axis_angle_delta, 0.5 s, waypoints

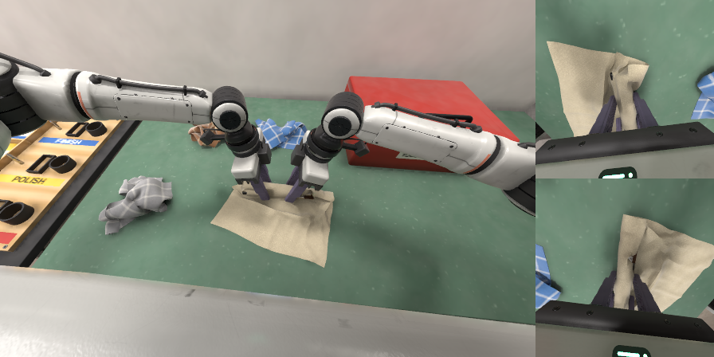R 426 -29 821, 0 24 -97, -100 2 0, 40. L 426 42 820, 0 -24 -97, 100 -1 1, 39. Base. Head 6 54. Camera 142 7 1269, 58 6 -81, 10 -99 0

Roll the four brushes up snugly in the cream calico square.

right position: 0.2 0.0 1.8; rotation: 0.10 -0.99 0.01 0.5; gripper: 5.7
left position: -0.1 0.0 1.8; rotation: -0.11 0.88 -0.47 1.2; gripper: 5.2
base: 0.0 0.0 0.0
